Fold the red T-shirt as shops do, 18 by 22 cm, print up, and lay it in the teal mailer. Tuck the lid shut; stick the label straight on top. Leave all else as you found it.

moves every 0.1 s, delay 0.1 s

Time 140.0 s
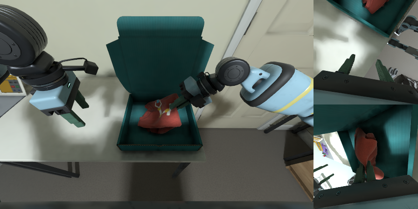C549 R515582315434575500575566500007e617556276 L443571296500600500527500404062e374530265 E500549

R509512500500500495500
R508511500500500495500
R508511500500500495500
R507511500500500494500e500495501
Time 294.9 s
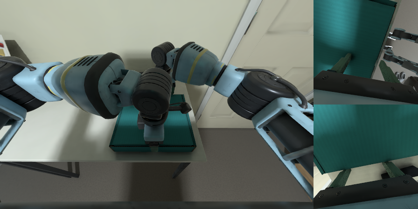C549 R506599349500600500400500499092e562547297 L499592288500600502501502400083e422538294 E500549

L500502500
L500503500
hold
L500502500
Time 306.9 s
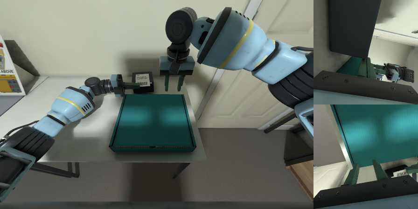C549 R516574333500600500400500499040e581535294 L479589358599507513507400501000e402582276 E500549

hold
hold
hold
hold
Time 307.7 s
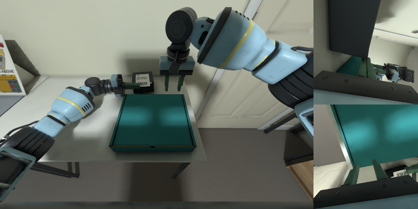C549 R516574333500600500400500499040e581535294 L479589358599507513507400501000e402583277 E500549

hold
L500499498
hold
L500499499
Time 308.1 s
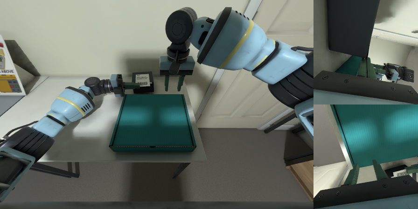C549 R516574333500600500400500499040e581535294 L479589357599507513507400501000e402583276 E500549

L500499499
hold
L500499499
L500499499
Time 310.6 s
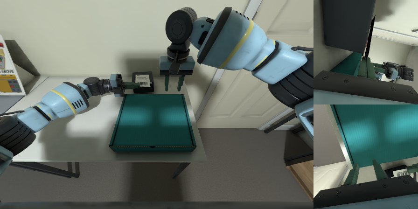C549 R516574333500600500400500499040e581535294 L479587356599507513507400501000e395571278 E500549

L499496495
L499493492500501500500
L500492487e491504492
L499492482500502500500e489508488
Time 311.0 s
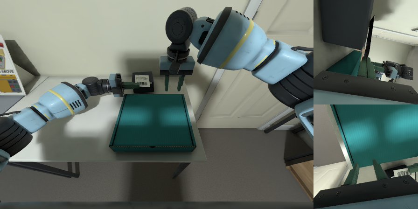C549 R516574333500600500400500499040e581535294 L479586354599507513507400501000e393570277 E500549

L499495478500502500500e487509486
L499496476500502500500e487508485
L499498474500503500500e488510484
L499499473500503499500e488511483
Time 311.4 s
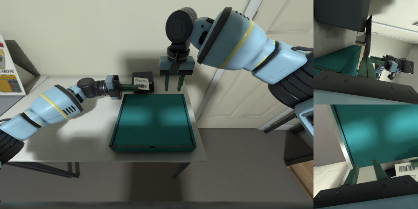C549 R516574333500600500400500499040e581536294 L479583345599507510507400501000e387574271 E500549

L499500473500502499500e489511483
L500499472500502499500e490511482
L500499472500503499500e491511483
L500501473499503499500e492510484
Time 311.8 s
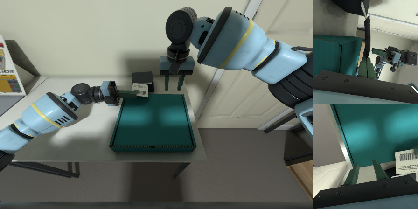C549 R516574333499600500400499499040e581536295 L478583333600506507506400500000e382579263 E500549

L500501473498503499500e491506484
L500501473e490503485
L500502473498502500500e491505484
L501502473498503499500e494507484
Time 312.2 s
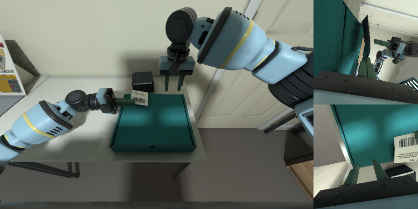C549 R516574333499600500400499499040e581535295 L478583321600505503505400502000e378581256 E500549

L501502474498503499500e494505485
L501503474497502499500e492502485
L500504476497501499500
L500505479497501499500
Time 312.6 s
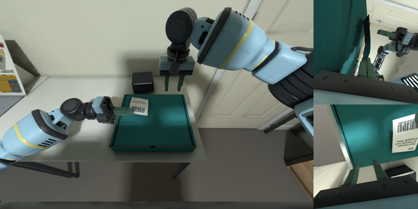C549 R516574333499600500400499499040e581536295 L479584309600504500504400506000e375583249 E500549

L501506483497500499500
L501505489498500499500
L500503494
L500501497
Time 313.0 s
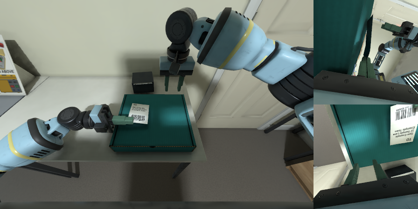C549 R516574333500600500400500499040e581536295 L479586302600503500503400509000e372584244 E500549

L500500499499500500500
hold
hold
R498500499
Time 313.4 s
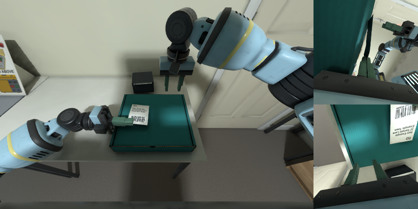C549 R516574333500600500400500499040e581536295 L479586301600503500503401510000e372584244 E500549

R494501498 L500501500
R489501497 L500501500501500500500
R485502495 L500501500
R482503494 L500502500
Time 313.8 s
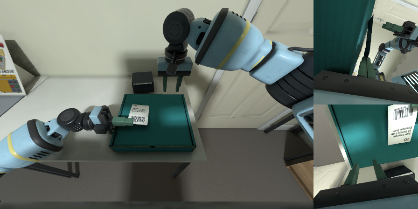C549 R514574333500600500400500499040e579536295 L479587301600503500503401510000e372584244 E500549

R480504494500500500497 L500502500501500500500
R479504493500500500497 L500502500
R479505493 L500502500
R479505494 L500502500501500500500
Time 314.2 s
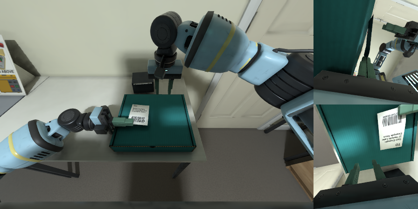C549 R505576330500600500400500499037e573536296 L479587301600503500503400509000e372584244 E500549

R478506494 L501502500
R478506494 L500502500
R478507494e481499501 L500502500501500500500
R478508494 L500502500
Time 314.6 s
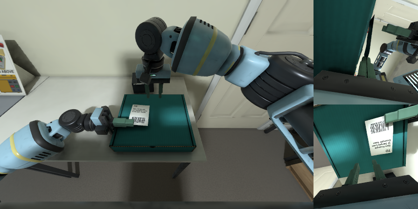C549 R496578327500600500400500499037e565538296 L479588301600503500503400508000e373585243 E500549

R478508494
R480509494500500500500 L500502500501500500500
R482508495
R487506496
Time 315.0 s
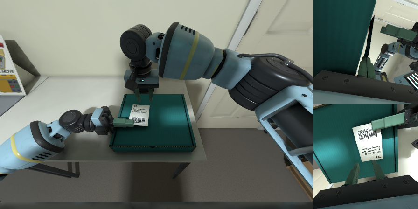C549 R487582324500600500400500499037e558538296 L479589301600503500503400506000e373585243 E500549

R492504498
R496502499
hold
L500501500
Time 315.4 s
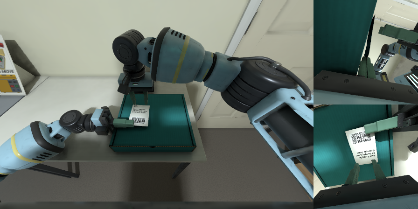C549 R482584323500600500400500499037e554539296 L479589301600503500503400506000e373586243 E500549

hold
hold
hold
L500498500
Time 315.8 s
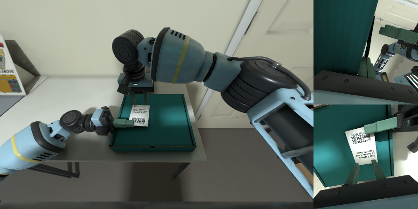C549 R482584323500600500400500499037e554539296 L479589301600503500503400506000e373586243 E500549

L500496500500500500510
L500495500
L500495500500500500512
L500496500
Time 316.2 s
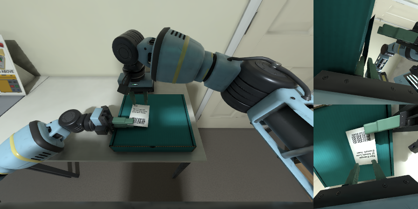C549 R482584323500600500400500499037e554539296 L479588301600502500503400506015e373585243 E500549

hold
hold
L500500498
L500500494
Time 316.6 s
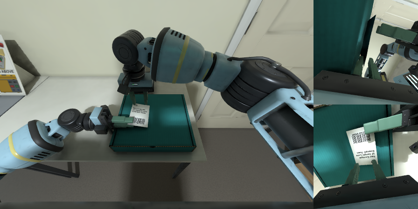C549 R482584323500600500400500499037e554539296 L479587301600503500503400506016e373585243 E500549

L500500489
L500500485
L500500484e493494491
L500500489
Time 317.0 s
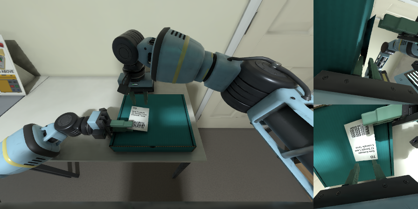C549 R482584323500600500400500499037e554539296 L479587296600503500503400506016e371584241 E500549

hold
hold
hold
hold
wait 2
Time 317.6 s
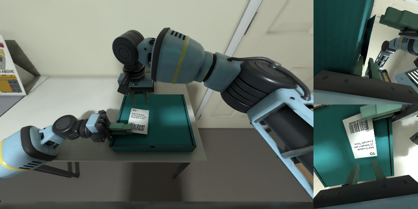C549 R482584323500600500400500499037e554540296 L479587294600503500503400506016e370583239 E500549

R500501499
R500501497
R500502497
R500502496
R500502496
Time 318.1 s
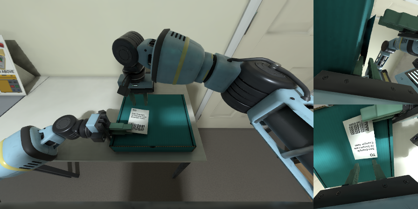C549 R482584322500600500400500499037e554540296 L479587294600503500503400506016e370583239 E500549

R500502495
R500503495
R500503496
R500503496
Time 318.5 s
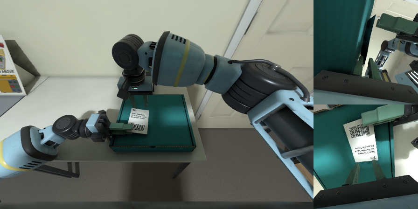C549 R482586320500600500400500499037e555541296 L479587294600503500503400506016e370583239 E500549

R500503496
R500503497
R500503498
R500503499
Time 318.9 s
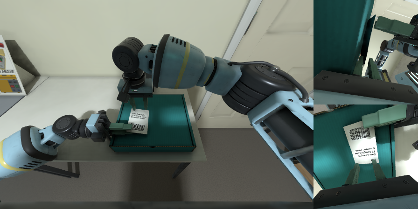C549 R482587319500600500400500499037e556542296 L479587294600503500503400506016e370583239 E500549

R500503499
R500504499
R500504499
R500503500
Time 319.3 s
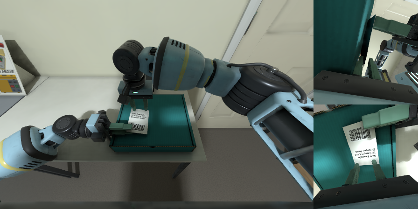C549 R482588318500600500400500499037e556542296 L479587294600503500503400506016e370583239 E500549

R500503500
R500504499
R500504499
R500503500
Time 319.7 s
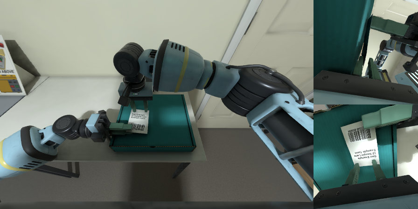C549 R482590318500600500400500499037e556543296 L479587294600503500503400506016e370583239 E500549

R500503500
R500503500
R500503500
R500502500
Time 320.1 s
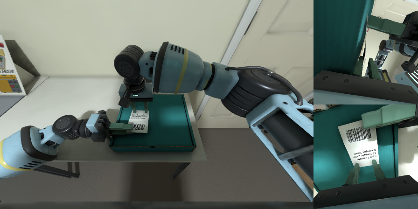C549 R482591318500600500400500499037e556544296 L479587294600503500503400506016e370583239 E500549

R500502500
R500503500
R500503500
R500500500
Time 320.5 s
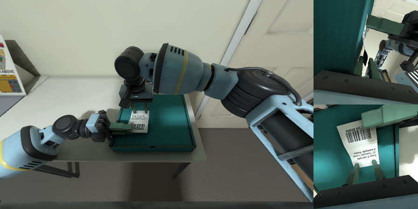C549 R482592318500600500400500499037e556545296 L479587294600503500503400506016e370583239 E500549

hold
hold
hold
hold
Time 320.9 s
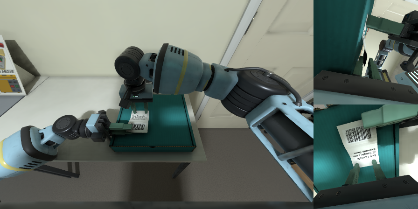C549 R482592318500600500400500499037e556545296 L479587294600503500503400506016e370583239 E500549

hold
hold
R500501501
R500502501
